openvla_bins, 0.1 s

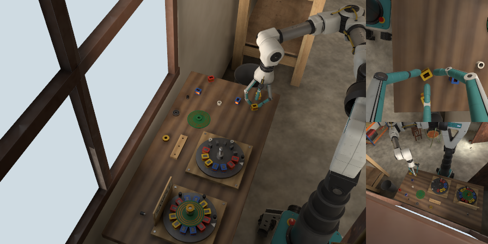R 324 -89 1802, -8 65 76, -66 -61 44, 32, tips 0 -22 199, 19 11 199, -19 11 199. Base. Camera 1386, 0 -64 -77

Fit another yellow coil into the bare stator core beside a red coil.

128 128 128 128 128 128 46 128 128 128 128 128 128 128 128 128 128 128 128
